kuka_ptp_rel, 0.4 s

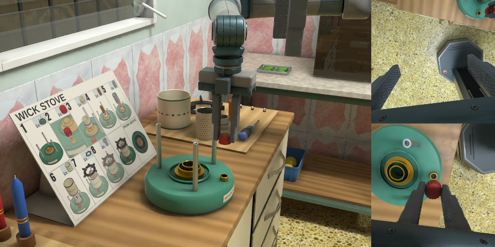R joints 87 13 -94 104 86 -86 -160, 521 35 1030, 0 0 -100, -95 32 0, 31. L joints 122 55 -88 123 -59 103 -108, 436 274 1318, 0 0 -100, 0 -100 0, 128. Torso joints 827. Base. Camera 563 993 1455, 6 -92 -38, -100 -6 0

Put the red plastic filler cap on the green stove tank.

R: PTP_REL {A1 -4.60, A2 -0.65, A3 -3.14, A4 -2.15, A5 -5.44, A6 3.04, A7 -1.23}
R: GRIP(23.9)
L: PTP_REL {A1 0.03, A2 0.02, A3 0.02, A4 0.06, A5 0.03, A6 -0.01, A7 0.05}
